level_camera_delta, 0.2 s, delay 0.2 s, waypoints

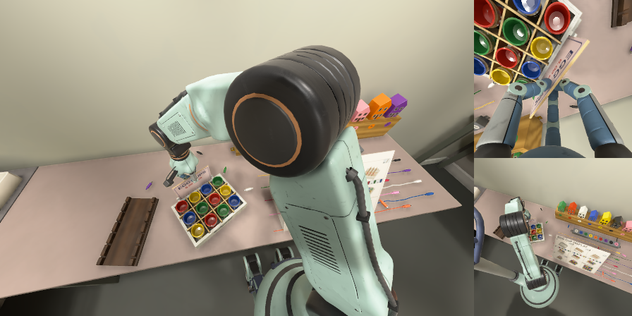R -180 544 310, -1 100 1, -66 -1 75, 0, tips 0 -10 145, 4 3 146, -6 3 145. Base. Camera 685, 0 80 60, 100 0 0

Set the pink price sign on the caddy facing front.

R500509500499501499540t500529479i468480464m533481466 B500500500
